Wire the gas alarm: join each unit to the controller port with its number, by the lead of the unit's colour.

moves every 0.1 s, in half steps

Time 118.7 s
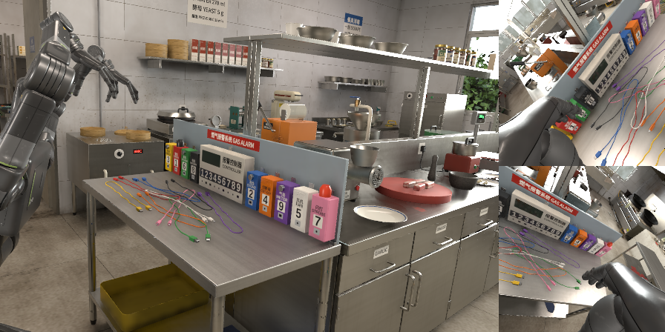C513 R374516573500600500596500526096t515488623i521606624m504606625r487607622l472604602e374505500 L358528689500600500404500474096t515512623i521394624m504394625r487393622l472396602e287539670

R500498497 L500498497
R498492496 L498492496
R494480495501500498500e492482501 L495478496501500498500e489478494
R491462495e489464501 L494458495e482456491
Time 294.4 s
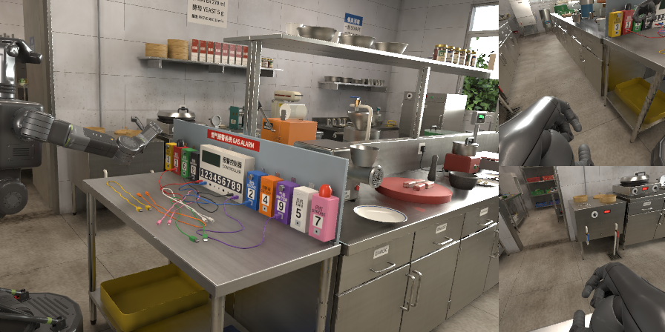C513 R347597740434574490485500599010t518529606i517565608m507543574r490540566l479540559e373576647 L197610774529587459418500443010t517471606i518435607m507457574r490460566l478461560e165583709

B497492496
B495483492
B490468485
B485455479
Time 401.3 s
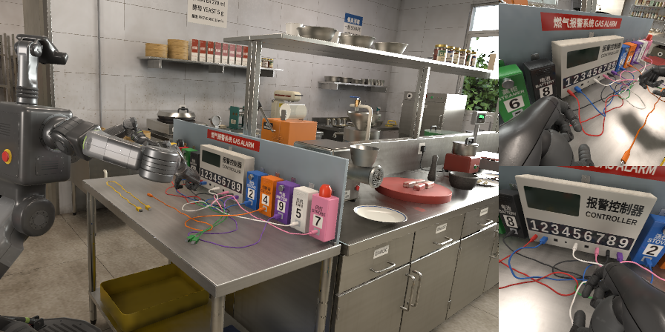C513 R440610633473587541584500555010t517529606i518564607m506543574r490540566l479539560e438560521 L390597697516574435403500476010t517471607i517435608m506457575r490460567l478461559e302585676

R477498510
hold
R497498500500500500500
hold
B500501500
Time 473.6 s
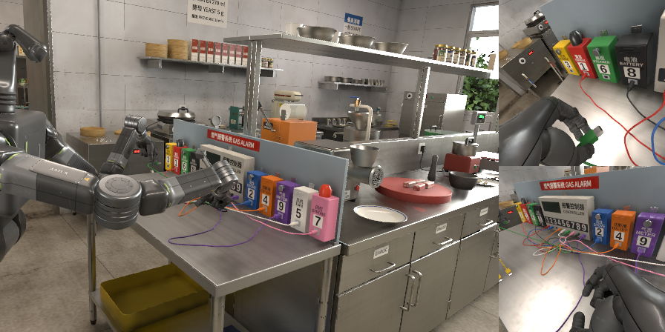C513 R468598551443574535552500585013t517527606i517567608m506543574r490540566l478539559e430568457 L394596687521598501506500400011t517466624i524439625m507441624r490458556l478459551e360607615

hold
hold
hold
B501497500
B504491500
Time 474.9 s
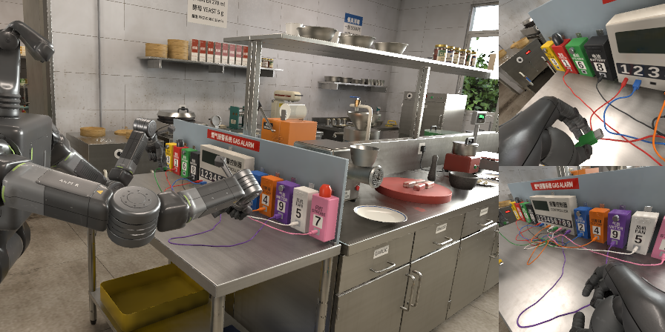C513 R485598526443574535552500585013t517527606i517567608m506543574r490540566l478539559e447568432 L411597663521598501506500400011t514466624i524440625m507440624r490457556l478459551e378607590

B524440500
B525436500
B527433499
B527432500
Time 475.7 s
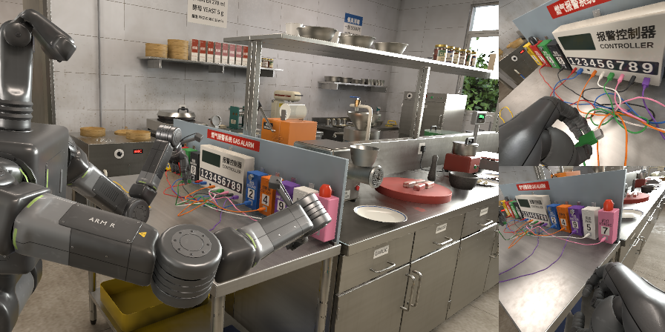C513 R519598478443574535552500585013t517527606i517567608m506543574r490540566l478539559e481568384 L446597614521598501506500400011t514466624i524440625m507440624r490457556l478459551e412607542

B528431500
B527433499
B526434500
B525437500
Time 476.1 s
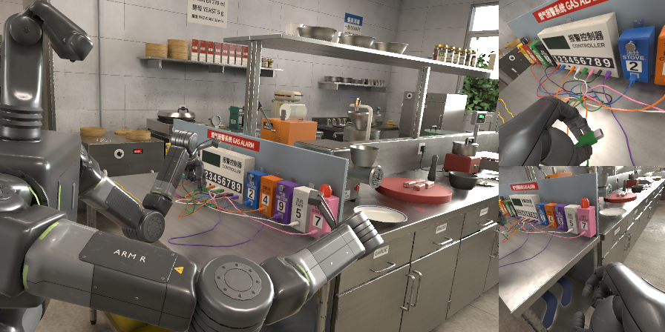C513 R537598453443574535552500585013t517527606i517567608m506543574r490540566l478539559e499568359 L463597589521598501506500400011t514466624i524440625m507440624r490457556l478459551e429607517

B523442500
B521446499
Lt504473489i498513495m499512495 B519450500
B518456500
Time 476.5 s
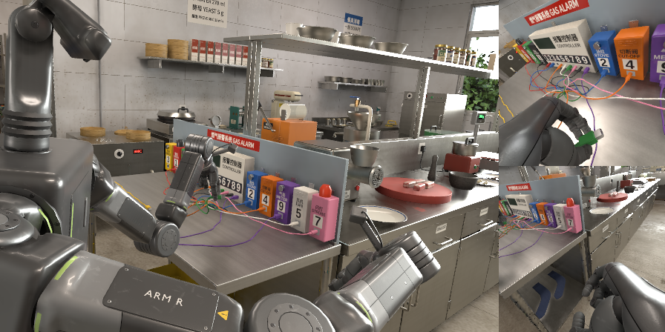C513 R551598432443574535552500585013t517527606i517567608m506543574r490540566l478539559e513568339 L477596569521598501506500400011t514466624i524440625m507440624r490457556l478459551e444607497

B516462500
B513468500
B510474500
B508480500
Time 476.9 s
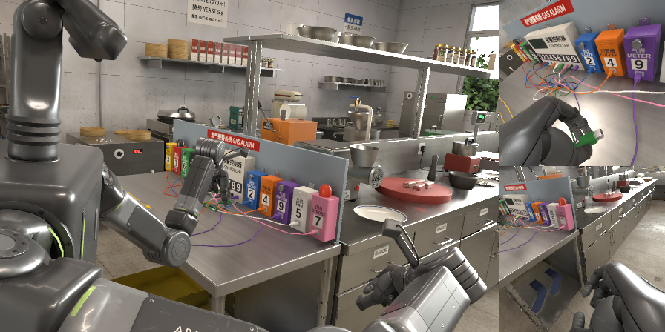C513 R560598420443574535552500585013t517527606i517567608m506543574r490540566l478539559e522568327 L486596557521598501506500400011t514466624i524441625m507440624r490457556l478459551e452607485

B505487500
Lt505473488 B502494500
hold
hold
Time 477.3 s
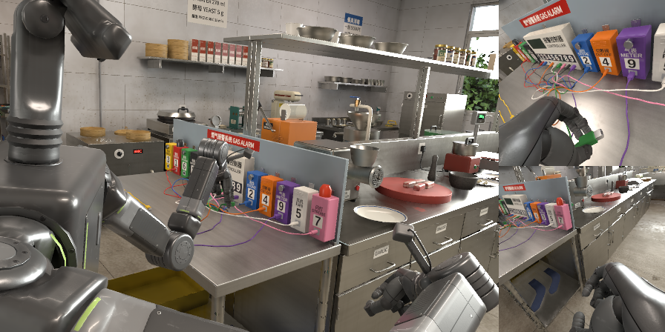C513 R562598417443574535552500585013t517527606i517567608m506543574r490540566l478539559e524568323 L488596554521598501506500400011t514466624i524441625m507440624r490457556l478459551e454607482

hold
hold
hold
hold
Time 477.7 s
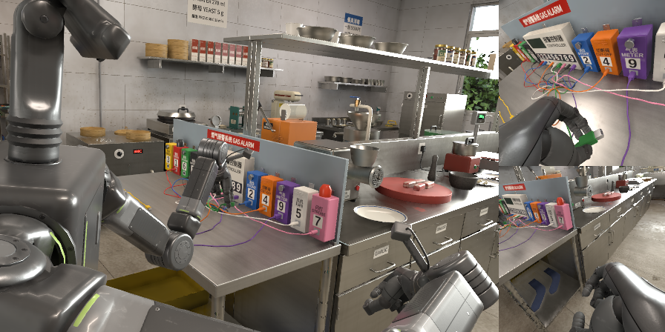C513 R562598417443574535552500585013t517527606i517567608m506543574r490540566l478539559e524568324 L488597554521598501506500400011t514466624i524440625m507440624r490457556l478459551e454607482

Lt506473489
hold
hold
hold
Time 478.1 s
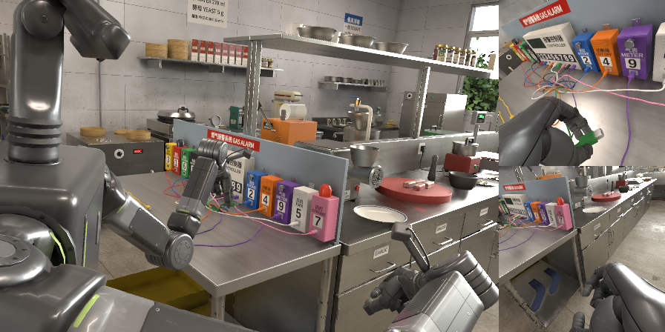C513 R562598417443574535552500585013t517527606i517567608m506543574r490540566l478539559e524568324 L488597554521598501506500400011t515466624i524440625m507440624r490457556l478459551e454607482

L503500492500508500500
L508506486500518500500
L516514479500528500500
L520518475500536500500
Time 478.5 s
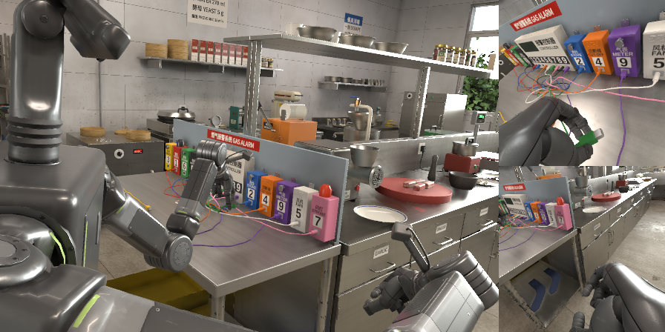C513 R562598417443574535552500585013t517527606i517567608m506543574r490540566l478539559e524568324 L489598553521598499499500400011t515466624i524440625m507440624r490457556l478459551e454608481

L525520471500542500500
L525520471501542498500
L525522471501542498500
L522522471500542500500
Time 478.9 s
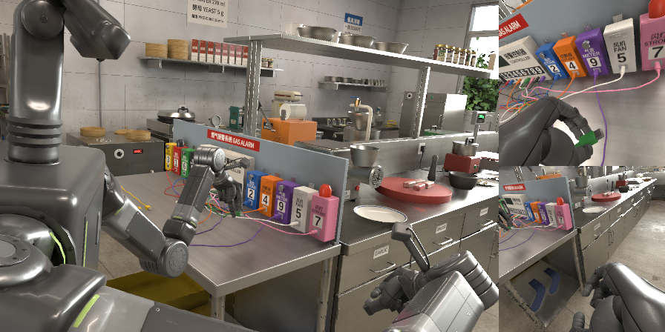C513 R562598417443574535552500585013t517527606i517567608m506543574r490540566l478539559e524568324 L495603547520598494469500405011t515466624i524440625m507440624r490457556l478459551e451611479

L523520470500542500500
L525520471500542500500
L525520471500542500500
L525520471500542500500
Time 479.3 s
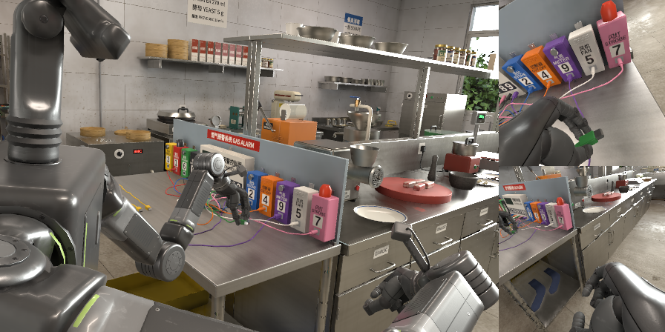C513 R562598417443574535552500585013t517527606i517567608m506543574r490540566l478539559e524568324 L499607542517598488444500417011t514466624i524441625m507440624r490457556l478459551e449612478

L525520471500542500500
L525522471500542497500
L525522471500542497500
L523520470500544500500
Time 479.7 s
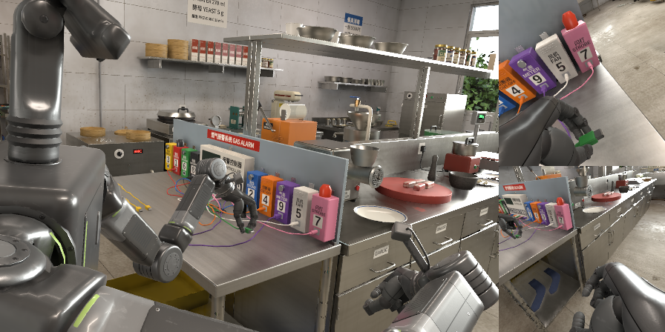C513 R562598417443574535552500585013t517527606i517567608m506543574r490540566l478539559e524568324 L504612537514598484424500436011t514466624i524441625m507440624r490457556l478459551e448613478

L523518470500542500500
L524518473500540500500t507473488m498512494
L521516476501532498500
L515510481501524498500
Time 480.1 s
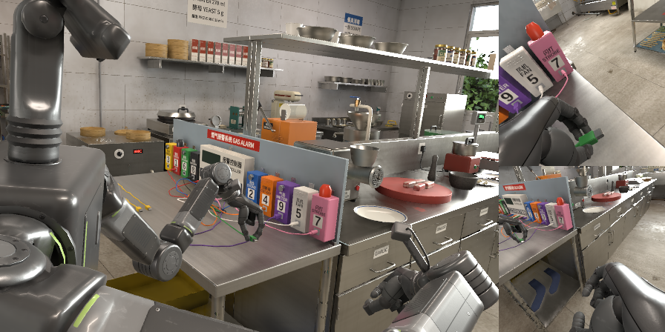C513 R562598417443574535552500585013t517527606i517567608m506543574r490540566l478539559e524568324 L508616532509598481411500455011t515466624i524440625m506440624r490457556l478459551e447612479

L507504488500514500500
hold
hold
hold
hold
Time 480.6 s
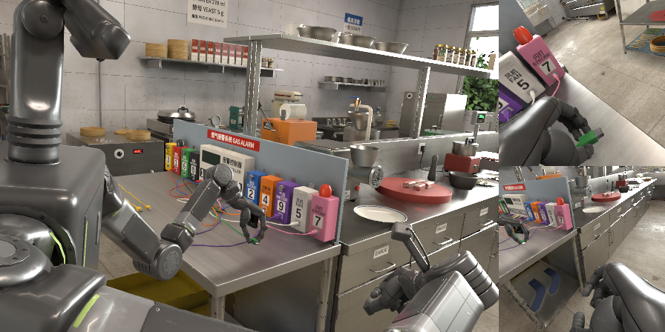C513 R562598417443574535552500585013t517527606i517567608m506543574r490540566l478539559e524568324 L509617531508598481407500463011t516466624i524440625m505441624r490457556l478459551e447612480

L504496485
L509498472t504476491i498512496m500509497
L514498463t503479492i498510496m501507497l500499499
L513498460t504477491i498511495m501509496
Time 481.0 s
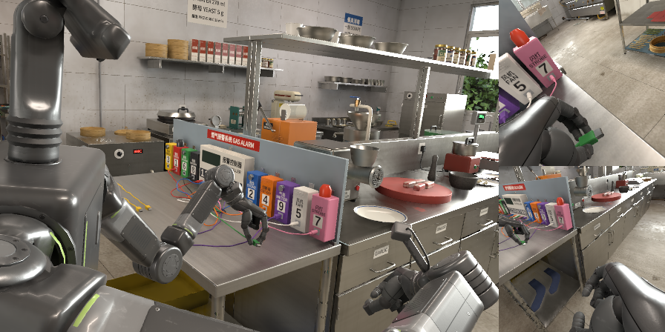C513 R562598417443574535552500585013t517527606i517567608m506543574r490540566l478539559e524568324 L511617527508598481407500463011t515466624i524440625m505440624r490457556l478458551e448613477

L513496460t505474489i497513495m500511495
L515498458t505472489
L513496460
L515498458t505473489
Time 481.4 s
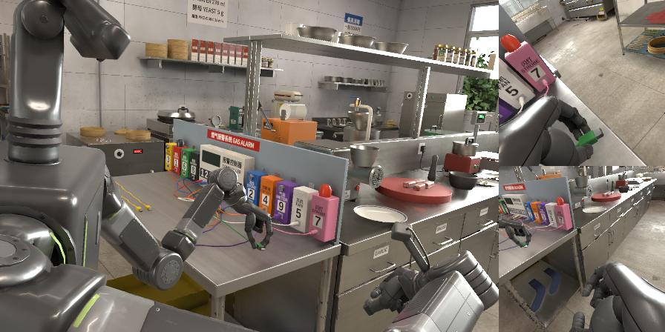C513 R562598417443574535552500585013t517527606i517567608m506543574r490540566l478539559e524568324 L513617520508598481407500463011t515466624i523440625m506440624r490457555l478458550e449615473

L515496461
L512498464e511506476
L508496476
L503496487
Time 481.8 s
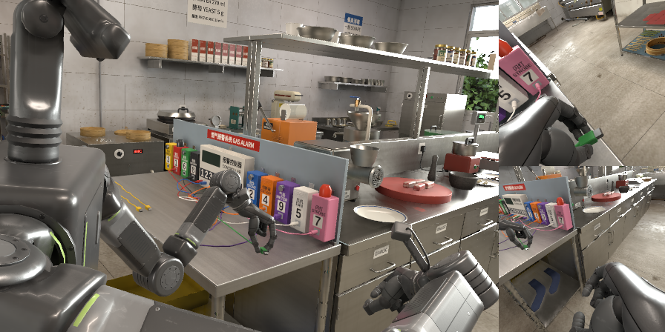C513 R562598417443574535552500585013t517527606i517567608m506543574r490540566l478539559e524568324 L516617515508598481407500463011t515466624i523440625m506440624r490457555l478458550e450617469

hold
hold
hold
hold
L504498485
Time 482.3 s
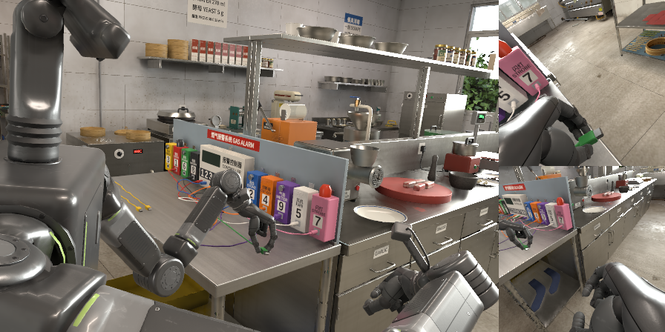C513 R562598417443574535552500585013t517527606i517567608m506543574r490540566l478539559e524568324 L516617514508598481407500463011t515466624i523440625m506440624r490457555l478458550e451617469

L508498476
L512498469
L510496467
L511498466
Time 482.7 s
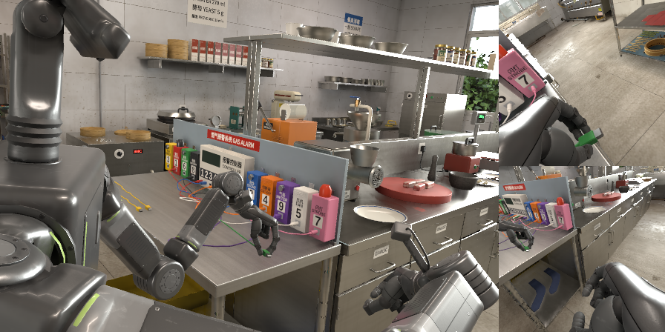C513 R562598417443574535552500585013t517527606i517567608m506543574r490540566l478539559e524568324 L518617510508598481407500463011t515466624i523440625m506440624r490457555l478458550e451617467

L511498466
L512496469
L510496470e496506495
L507498478
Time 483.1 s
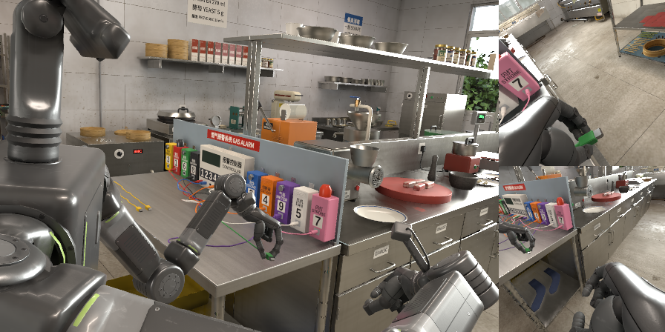C513 R562598417443574535552500585013t517527606i517567608m506543574r490540566l478539559e524568324 L520617505508598481407500463011t514466624i523440625m506440624r490457555l478458550e451618464

L503498487
hold
hold
hold
L496494499500488500500
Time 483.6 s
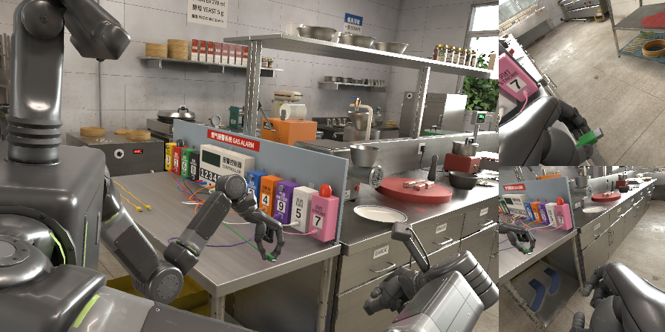C513 R562598417443574535552500585013t517527606i517567608m506543574r490540566l478539559e524568324 L520617504508598481407500463011t515466624i523440625m506440624r490457555l478458550e451619464

L492492504503476500500e487506500
L490486510504460501500e479508504
L487484513506448499500
L486480515506440499500
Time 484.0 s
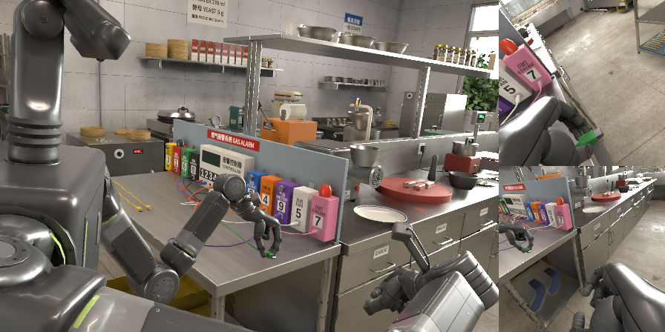C513 R562598417443574535552500585013t517527606i517567608m506543574r490540566l478539559e524568324 L519615506512598485418501443011t515466624i523440625m506440624r490457555l478458550e448620464

L485482516507438500500t504473489e499504492
L487480517506438502500e496500505
L485480519509438502500e502496507
L487480517507440500500
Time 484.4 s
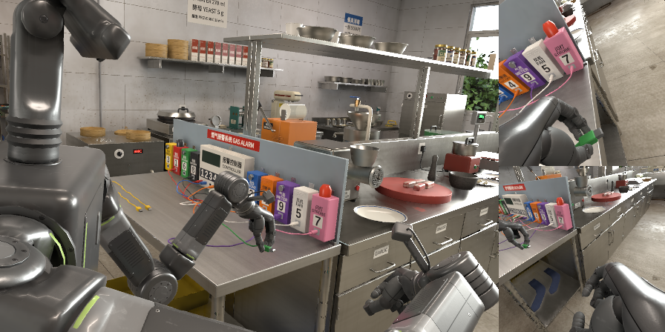C513 R562598417443574535552500585013t517527606i517567608m506543574r490540566l478539559e524568324 L517612510515599494446503416011t515466624i523440625m506440624r490457555l478458550e448620463

L488480516507440500500
L488482516506440502500
L488482516506438502500
L487480517507440500500
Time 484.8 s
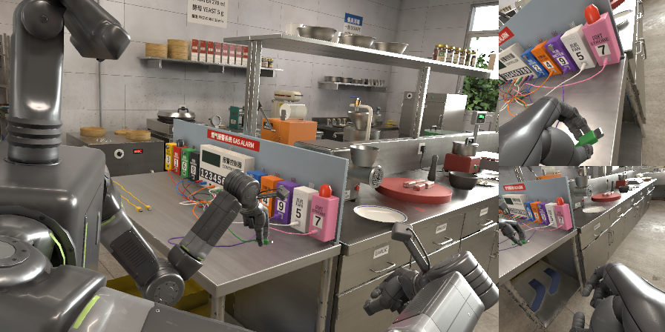C513 R562598417443574535552500585013t517527606i517567608m506543574r490540566l478539559e524568324 L515609513515599503478507403011t515466624i523440625m506440624r490457555l478458550e454619461

L486480515507440500500
L487482517508440503500
L488482516506438502500e546474490
L489482517506440502500
